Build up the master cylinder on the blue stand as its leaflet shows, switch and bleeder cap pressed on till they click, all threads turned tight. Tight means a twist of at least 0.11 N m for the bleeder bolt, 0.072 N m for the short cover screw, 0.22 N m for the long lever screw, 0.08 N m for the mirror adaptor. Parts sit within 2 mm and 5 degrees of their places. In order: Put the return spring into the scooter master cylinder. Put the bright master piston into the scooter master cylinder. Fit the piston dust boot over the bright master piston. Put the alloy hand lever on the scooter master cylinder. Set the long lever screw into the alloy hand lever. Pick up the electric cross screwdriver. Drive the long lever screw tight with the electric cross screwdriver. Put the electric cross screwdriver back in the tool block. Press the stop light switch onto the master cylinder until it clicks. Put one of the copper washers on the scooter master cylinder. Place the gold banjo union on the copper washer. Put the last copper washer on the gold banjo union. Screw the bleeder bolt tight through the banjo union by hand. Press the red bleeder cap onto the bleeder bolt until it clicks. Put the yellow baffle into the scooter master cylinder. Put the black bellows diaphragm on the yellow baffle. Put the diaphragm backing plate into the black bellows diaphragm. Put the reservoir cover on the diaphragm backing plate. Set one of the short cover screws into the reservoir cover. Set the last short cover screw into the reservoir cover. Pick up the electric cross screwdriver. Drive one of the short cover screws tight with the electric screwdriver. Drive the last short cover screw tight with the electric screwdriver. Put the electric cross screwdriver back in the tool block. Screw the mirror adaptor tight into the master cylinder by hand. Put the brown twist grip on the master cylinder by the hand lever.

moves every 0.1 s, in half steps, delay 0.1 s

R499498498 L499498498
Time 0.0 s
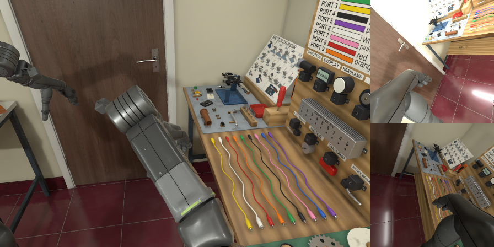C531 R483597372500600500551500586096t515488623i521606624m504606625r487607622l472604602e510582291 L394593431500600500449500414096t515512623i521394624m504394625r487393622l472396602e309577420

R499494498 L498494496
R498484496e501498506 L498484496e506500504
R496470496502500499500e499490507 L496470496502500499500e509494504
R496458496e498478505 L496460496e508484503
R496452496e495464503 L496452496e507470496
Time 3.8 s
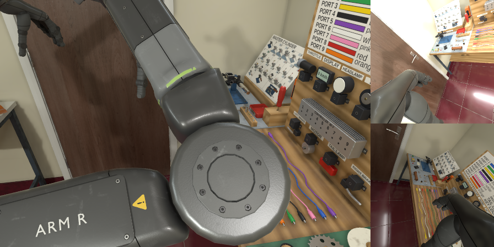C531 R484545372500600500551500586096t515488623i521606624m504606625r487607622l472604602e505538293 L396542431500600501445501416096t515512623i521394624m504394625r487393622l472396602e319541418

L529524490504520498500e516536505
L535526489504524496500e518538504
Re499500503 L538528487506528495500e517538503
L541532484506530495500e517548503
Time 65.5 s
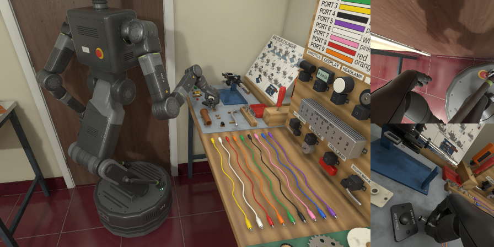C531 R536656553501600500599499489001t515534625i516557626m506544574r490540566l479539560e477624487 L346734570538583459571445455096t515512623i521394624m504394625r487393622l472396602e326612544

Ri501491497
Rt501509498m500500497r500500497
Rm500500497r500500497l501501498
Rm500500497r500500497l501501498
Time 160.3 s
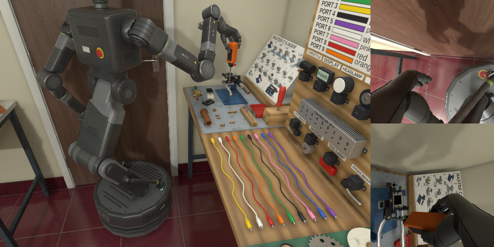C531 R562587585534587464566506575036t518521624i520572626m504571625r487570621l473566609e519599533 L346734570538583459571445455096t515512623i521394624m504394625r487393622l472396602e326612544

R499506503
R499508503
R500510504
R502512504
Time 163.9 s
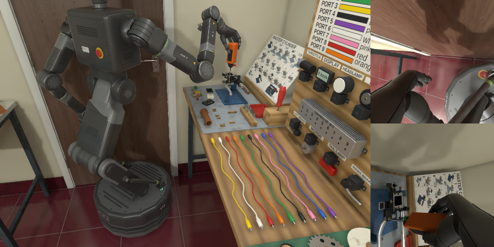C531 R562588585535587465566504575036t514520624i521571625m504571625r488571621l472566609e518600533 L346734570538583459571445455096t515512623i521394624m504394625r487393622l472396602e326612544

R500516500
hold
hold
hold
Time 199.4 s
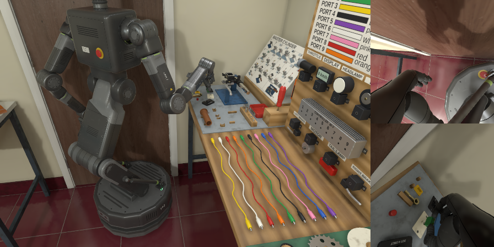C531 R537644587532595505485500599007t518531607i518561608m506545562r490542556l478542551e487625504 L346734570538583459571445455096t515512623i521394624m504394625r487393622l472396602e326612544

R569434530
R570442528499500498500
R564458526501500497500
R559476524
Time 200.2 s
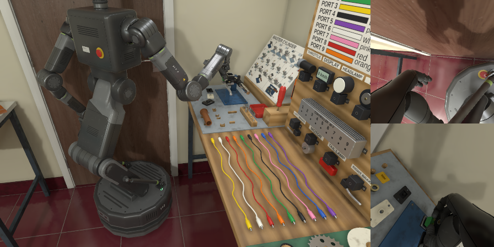C531 R558634595532595505485500599007t518531607i518561608m506545562r490542556l478542551e503617516 L346734570538583459571445455096t515512623i521394624m504394625r487393622l472396602e326612544

R501500502
hold
hold
R502502504498500501500
R503508505497498504500
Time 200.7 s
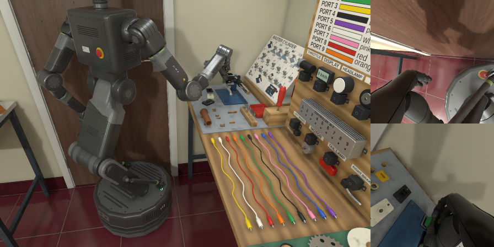C531 R558634595532594505485500599007t518531607i518561608m506545562r490542556l478542551e503617516 L346734570538583459571445455096t515512623i521394624m504394625r487393622l472396602e326612544

R503510505
R502510504
hold
hold
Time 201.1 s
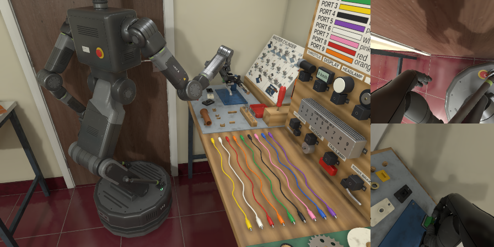C531 R558635595531595505484501599007t518531607i518561608m506545562r490542556l478542551e503617517 L346734570538583459571445455096t515512623i521394624m504394625r487393622l472396602e326612544

hold
R499504503t501513493i503485492m500500501r500501500
R499508503t502518490i504481488
R499512503
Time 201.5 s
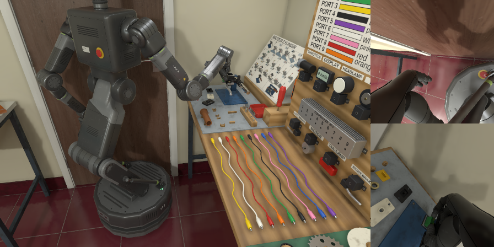C531 R558635595531595505484500599007t518531606i520561609m506545563r490543556l478542551e503617517 L346734570538583459571445455096t515512623i521394624m504394625r487393622l472396602e326612544

R498514501t502519490i503480488
R500518500
R501520502
hold
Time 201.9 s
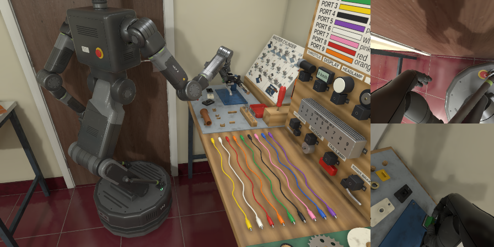C531 R558636595532595505484500599007t517531606i518562609m506545563r490543556l478542551e503617517 L346734570538583459571445455096t515512623i521394624m504394625r487393622l472396602e326612544

R501520502
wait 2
R501512502
R501506502
R501500502
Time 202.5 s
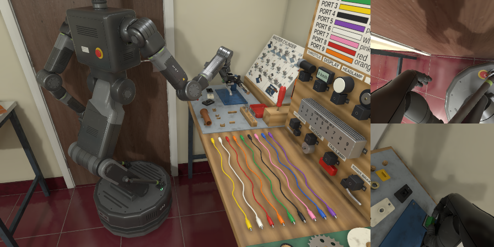C531 R558636595532595505484500599007t517531606i518562609m506545563r490543556l478542551e503617517 L346734570538583459571445455096t515512623i521394624m504394625r487393622l472396602e326612544

R501494502
hold
hold
hold
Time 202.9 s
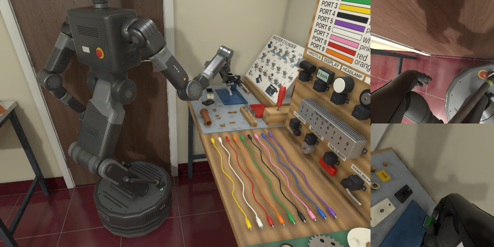C531 R558636596531595504484501599007t517531607i518561609m506545563r490543556l478542551e503617517 L346734570538583459571445455096t515512623i521394624m504394625r487393622l472396602e326612544

Rt501510495i502489494
Rt500500499i500499500
Rt500499500i500501500
Rt500498500i500502500
Rt500497500i500503499
Rt500497500i500503499
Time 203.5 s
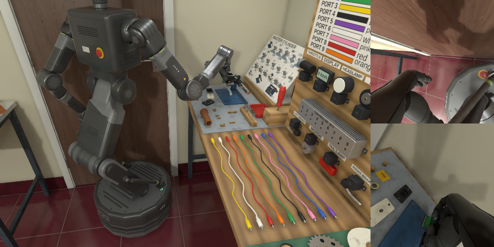C531 R558635595531595505484501599010t517529607i518563609m506545563r490543556l478542551e504616517 L346734570538583459571445455096t515512623i521394624m504394625r487393622l472396602e326612544

Rt499495500i499506499m500499504r500498503l501498502
Rt499497500m500500506r500497504l501498503
Rt500499500m500500506r500498506l501498506
Rm500500506
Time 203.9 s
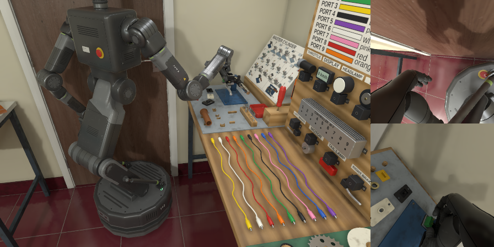C531 R558635595531595505484501599017t516525607i517569608m506545568r490540560l479540554e504616517 L346734570538583459571445455096t515512623i521394624m504394625r487393622l472396602e326612544

R499496503m500499505r500499503l500499503
R499488503r500500502l500500502e498502505
R499476503i500499499r500500502l500500502
R499466503m500500501r500500502
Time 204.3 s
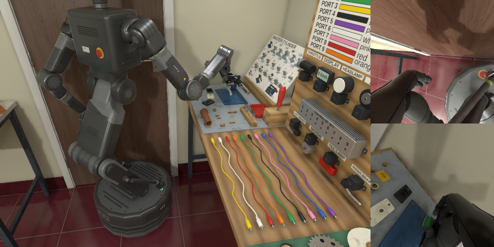C531 R558634595531595504484501599016t517525607i517569608m506544573r490540564l479539558e504616517 L346734570538583459571445455096t515512623i521394624m504394625r487393622l472396602e326612544

R501464502r500500502
R501468502
R501476502
hold
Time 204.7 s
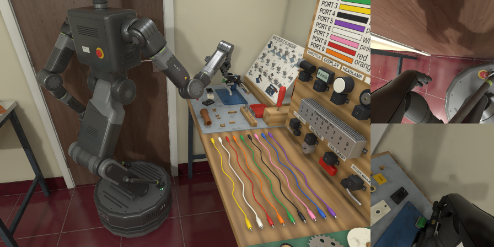C531 R558627595531595505484500599016t517525607i517568607m506544574r490540566l478539559e506615519 L346734570538583459571445455096t515512623i521394624m504394625r487393622l472396602e326612544

hold
hold
hold
Re516486474
Re535468449
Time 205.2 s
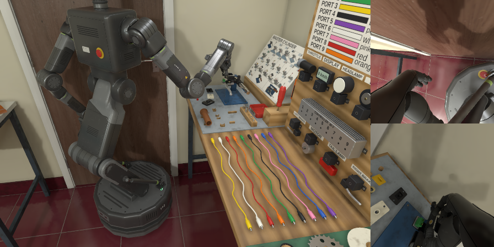C531 R558627596531595505484500599016t517525607i517568607m506544574r490540566l478539559e507614517 L346734570538583459571445455096t515512623i521394624m504394625r487393622l472396602e326612544

Re548454436
R501500502500500500500e547448438
Re546442444
Re544436449
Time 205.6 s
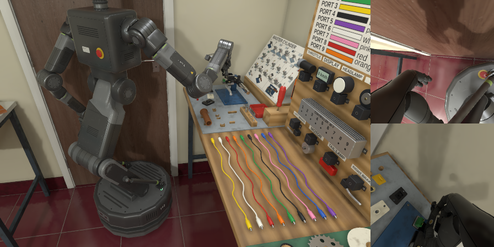C531 R558627595532595504484501599016t517525607i517568607m506544574r490540566l478539559e516604506 L346734570538583459571445455096t515512623i521394624m504394625r487393622l472396602e326612544

Re540434455
R499498503e538434463
Re536432469
Re532434475
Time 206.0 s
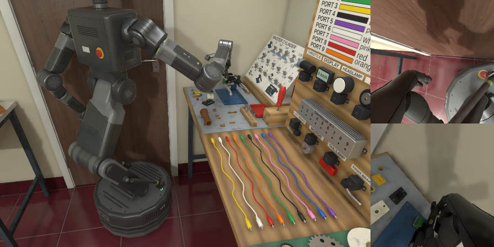C531 R558627595531595504484501599016t517525607i517568607m506544574r490540566l478539559e524591499 L346734570538583459571445455096t515512623i521394624m504394625r487393622l472396602e326612544

Re528436479
Re524438486
Re521442489
Re519446493
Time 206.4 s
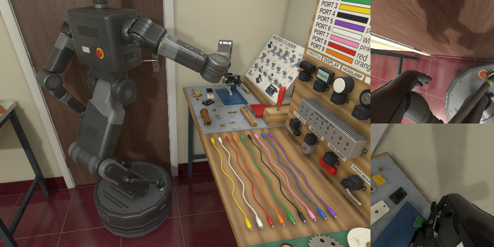C531 R558627595532595504484501599016t517525607i517568607m506544574r490540566l478539559e529579496 L346734570538583459571445455096t515512623i521394624m504394625r487393622l472396602e326612544

Re515450495
Re513454500
Re512458501
Re512456501
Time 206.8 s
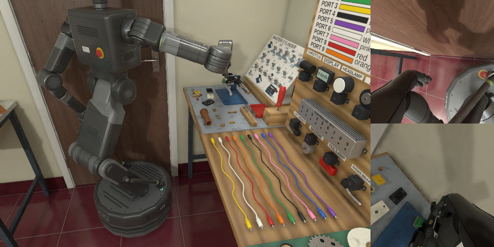C531 R558627595531595504484501599016t517525607i517568607m506544574r490540566l478539559e532570496 L346734570538583459571445455096t515512623i521394624m504394625r487393622l472396602e326612544

Re510460502
Re508462503
Re507466505
Re506464504
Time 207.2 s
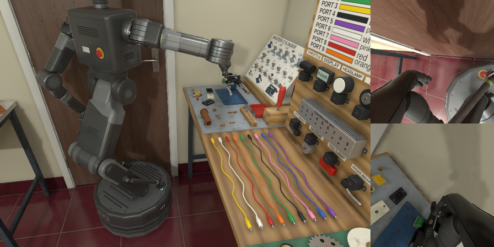C531 R558627595531595504484501599016t517525607i517568607m506544574r490540566l478539559e534563497 L346734570538583459571445455096t515512623i521394624m504394625r487393622l472396602e326612544

Re506466508
Re505464506
Re505466511
Re505466511
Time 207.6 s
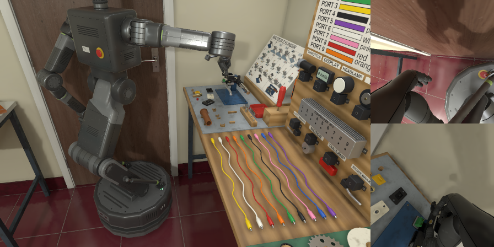C531 R558627595531595504484501599016t517525607i517568607m506544574r490540566l478539559e535556498 L346734570538583459571445455096t515512623i521394624m504394625r487393622l472396602e326612544

hold
R501500502
hold
hold
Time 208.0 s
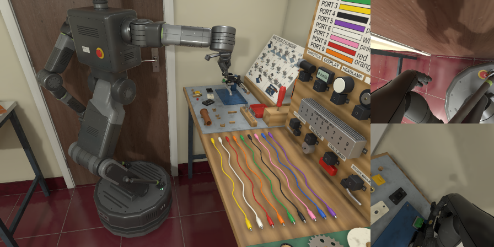C531 R558627595531595505484501599016t517525607i517568607m506544574r490540566l478539559e535553499 L346734570538583459571445455096t515512623i521394624m504394625r487393622l472396602e326612544

hold
R499480503500500496500t500501499i500499500
R500464500499496489500t500502499
R505464493496478473500t501507498i501494498m500500498r500501498l500500499
R513480480492460462500t500501500i500499500m500499500r500501500l501500500
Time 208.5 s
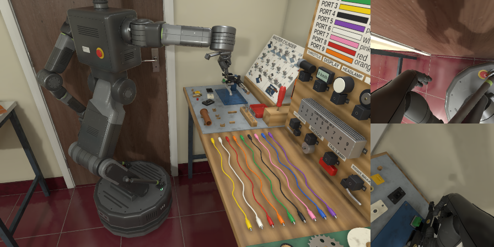C531 R558623595536593505482502598014t517527606i517568607m506544574r490540566l478539559e535552497 L346734570538583459571445455096t515512623i521394624m504394625r487393622l472396602e326612544

R518492478488454477500t501505498i501495498m500500499r500500499l501500499
R521494480487458502500t500498501i500500501m500500501r500500501l500500501
R522492487485462519500t500501500i500497500
R521490489484464526500t500498501i500501501r500500501l500500501e506516526 Le500500500
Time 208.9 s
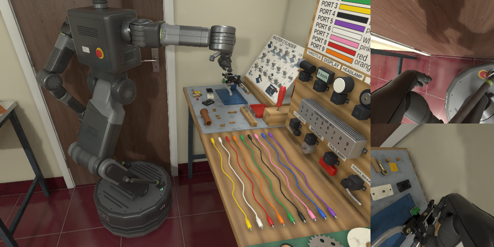C531 R562620591543590510455511589009t518530605i518564607m506543573r490540565l479539559e534551496 L346734570538583459571445455096t515512623i521394624m504394625r487393622l472396602e326612544

R520492490487468536500i500501501
R516494492490474543500
R512492496495482538500
R506494499496490527500
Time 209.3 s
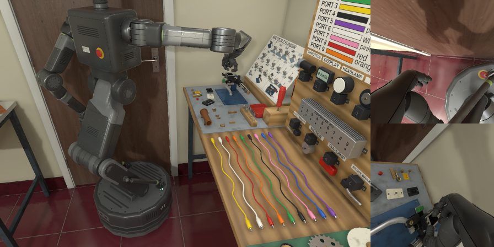C531 R565619588518598509436505577010t518529606i518565608m506543574r490540566l479539560e536555505 L346734570538583459571445455096t515512623i521394624m504394625r487393622l472396602e326612544

R503496501497496513500
hold
hold
hold
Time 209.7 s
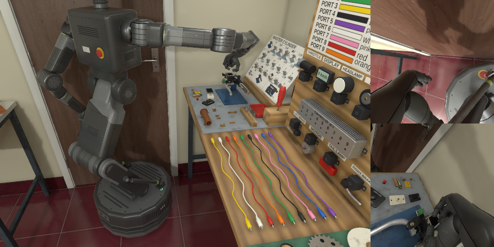C531 R565619588510599508434500575010t518529606i518565608m506543574r490540566l479539560e536556507 L346734570538583459571445455096t515512623i521394624m504394625r487393622l472396602e326612544

hold
B501498501
R499500503 B505489506
B512476514
B520463521
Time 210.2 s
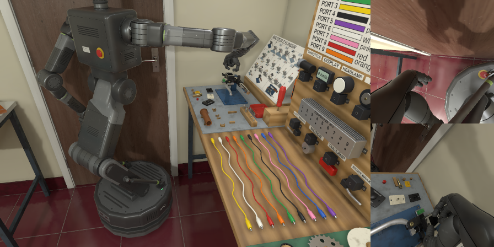C531 R567618589511599508433501574010t518529606i518565608m506543574r490540566l479539560e542556509 L348734569539583460571445456096t515512623i521394624m504394625r487393622l472396602e331612542

R515508499499500503500 B524454526
B526449528
B525451527
B522458523
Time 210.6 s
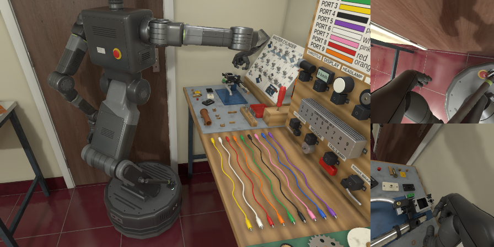C531 R586620598509599509428500569010t518529606i518565608m506543574r490540566l479539560e566556517 L369734562541583463575446461096t515512623i521394624m504394625r487393622l472396602e353612533

B516471516
B508485509
hold
hold
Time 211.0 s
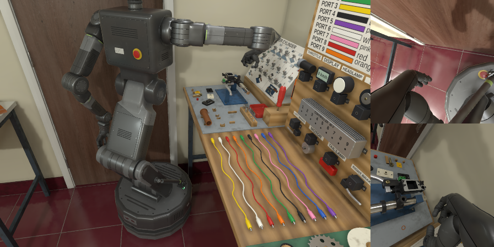C531 R596620604508599509425500566010t518529606i518565608m506543574r490540566l479539560e576556520 L380734559543583464576446465096t515512623i521394624m504394625r487393622l472396602e362612530

hold
hold
hold
hold
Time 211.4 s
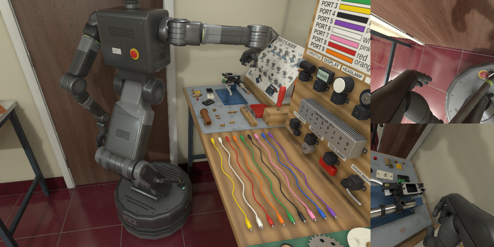C531 R594619603509599509425501566010t518529606i518565608m506543574r490540566l479539560e576556520 L379734559543583465576445464096t515512623i521394624m504394625r487393622l472396602e362612530

hold
hold
hold
hold
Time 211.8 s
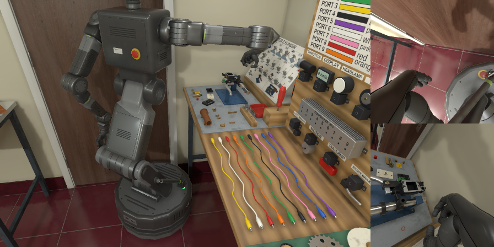C531 R595619603509599509425500566010t518529606i518565608m506543574r490540566l479539560e576556520 L379734559543583465576445464096t515512623i521394624m504394625r487393622l472396602e362612530

R501528502
R500558504
R500580504
R501580506
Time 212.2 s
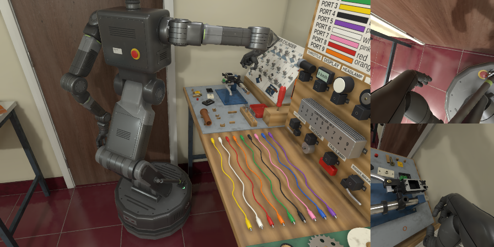C531 R595626603508599509425500566010t518529606i518565608m506543574r490540566l479539560e575560522 L379734559543583465576445464096t515512623i521394624m504394625r487393622l472396602e362612530

R500582504
R500582504e492534524
R499580503e492534524
R499574503e490534525
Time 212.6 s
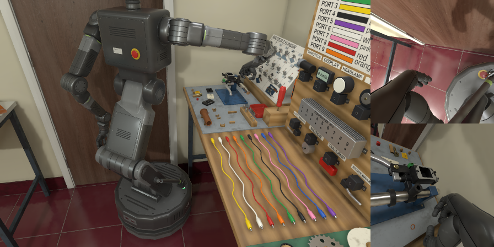C531 R595640604508599509425500566010t518529606i518565608m506543574r490540566l479539560e574565525 L379734559543583465576445464096t515512623i521394624m504394625r487393622l472396602e362612530

R500560504e490532521
R502540504e492522515
R499522503
R499506503500502500500
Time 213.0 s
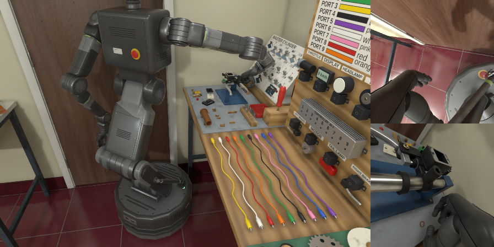C531 R595653604508599509425500566010t518529606i518565608m506543574r490540566l479539560e573571530 L379734559543583465576445464096t515512623i521394624m504394625r487393622l472396602e362612530

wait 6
R499498503
hold
hold
hold
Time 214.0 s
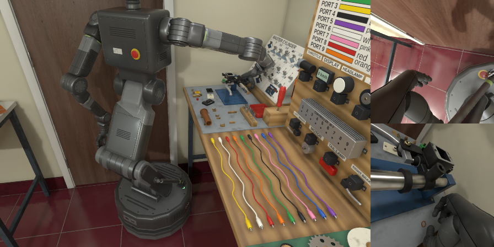C531 R595653604509599509426500567010t518529606i518565608m506543574r490540566l479539560e572572530 L379734559543583465576445464096t515512623i521394624m504394625r487393622l472396602e362612530

R498514501
R498530501
R498536501
R501528502
R501520502500498500500
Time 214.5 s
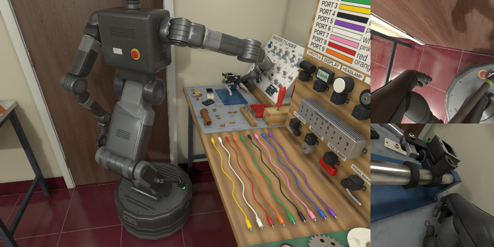C531 R595659604508599509426500567010t518529606i518565608m506543574r490540566l479539560e571575532 L379734559543583465576445464096t515512623i521394624m504394625r487393622l472396602e362612530

R499516503
R499510503500500500500
hold
hold
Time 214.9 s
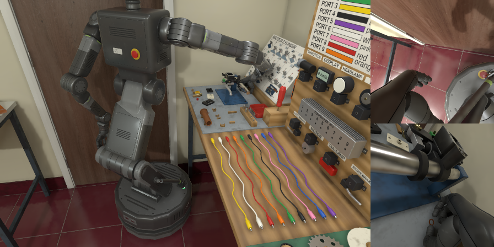C531 R595661604508599509425500567010t518529606i518564607m506543574r490540566l479539560e570577533 L379734559543583465576445464096t515512623i521394624m504394625r487393622l472396602e362612530

Rt500502501i500498501
Rt500505501i500496501
Ri500496501
Rt500504500i500496501
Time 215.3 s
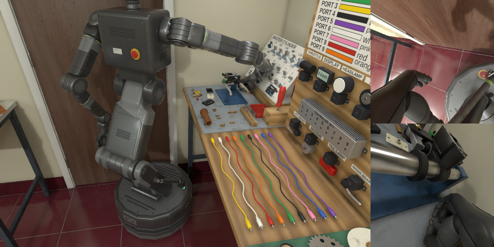C531 R595661604508599509425500567005t518533607i518561607m506543574r490540566l479539560e570577534 L379734559543583465576445464096t515512623i521394624m504394625r487393622l472396602e362612530

Ri501495500
hold
Ri500498500
Rt500500498i500499499r500500499l500500499
